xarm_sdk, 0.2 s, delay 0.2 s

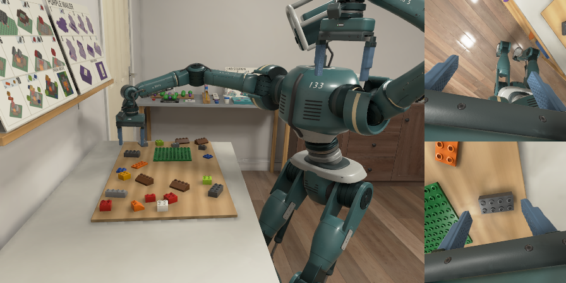R 498 -550 877, 0 -1 -100, 82 -57 0, 78. L 325 273 1236, 0 0 -100, 0 -100 0, 110. Base. Camera 1059 747 1310, -58 -76 -29, -80 60 3
right.set_servo_cartesian([497.9, -550.1, 876.7, 179.8, 0.3, 55.5])
right.set_gripper_position(603)
left.set_servo_cartesian([325.3, 272.8, 1236.1, 180.0, 0.0, 0.0])
left.set_gripper_position(850)
base.move(0.0, 0.0, 0.0)

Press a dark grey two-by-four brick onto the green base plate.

right.set_servo_cartesian([502.4, -564.3, 876.6, 179.4, 0.3, 51.2])
left.set_servo_cartesian([325.2, 272.8, 1236.1, 180.0, 0.0, 0.0])
base.move(-0.1, 0.0, 0.0)
